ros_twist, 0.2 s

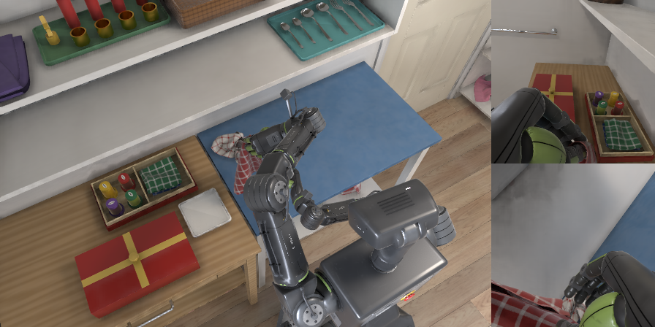R 504 30 983, 83 55 -10, 56 -83 0, 26, tips 15 26 124, 21 67 125, 4 68 125, -12 68 121, -28 70 109. L 539 98 1179, 64 23 -73, 22 -97 -11, 0, tips 15 -39 125, 21 -52 126, 4 -47 125, -13 -47 122, -27 -49 109. Base. Camera -127 440 2206, 49 -24 -84, -49 -87 -4

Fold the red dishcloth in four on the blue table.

right_twist: {linear: {x: 0.021, y: 0.012, z: -0.006}, angular: {x: 0.00, y: 0.00, z: 0.00}}
right_gripper: {position: 0.027}
right_thumb: {thumb_x: 0.000, thumb_y: 0.000, thumb_z: 0.000}
right_index: {index_x: 0.000, index_y: 0.000, index_z: 0.000}
right_middle: {middle_x: 0.000, middle_y: 0.000, middle_z: 0.000}
right_ring: {ring_x: 0.000, ring_y: 0.000, ring_z: 0.000}
right_little: {little_x: 0.000, little_y: 0.000, little_z: 0.000}
left_twist: {linear: {x: 0.000, y: 0.000, z: 0.000}, angular: {x: 0.00, y: 0.00, z: 0.00}}
left_gripper: {position: 0.000}
left_thumb: {thumb_x: 0.000, thumb_y: 0.000, thumb_z: 0.000}
left_index: {index_x: 0.000, index_y: 0.000, index_z: 0.000}
left_middle: {middle_x: 0.000, middle_y: 0.000, middle_z: 0.000}
left_ring: {ring_x: 0.000, ring_y: 0.000, ring_z: 0.000}
left_little: {little_x: 0.000, little_y: 0.000, little_z: 0.000}
cmd_vel: {linear: {x: 0.000, y: 0.000}, angular: {z: 0.00}}
